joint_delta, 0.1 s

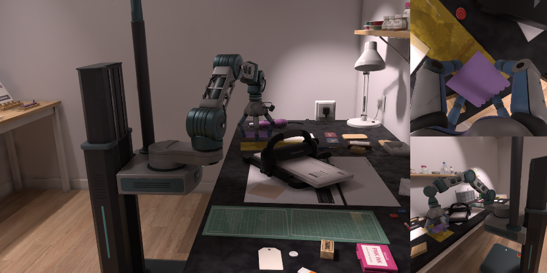R joints 14 -84 40 73 1 67 -114, 384 405 60, 0 0 -100, -100 -6 0, 96, tips 0 -58 158, 58 0 158, 0 57 158, -57 0 158. Torso joints 470. Base. Camera 418 -1303 534, -15 95 -27, 99 15 -5

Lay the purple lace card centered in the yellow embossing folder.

R509492523517492455506497t500501500i498501500m500499500r502501500 B500500500
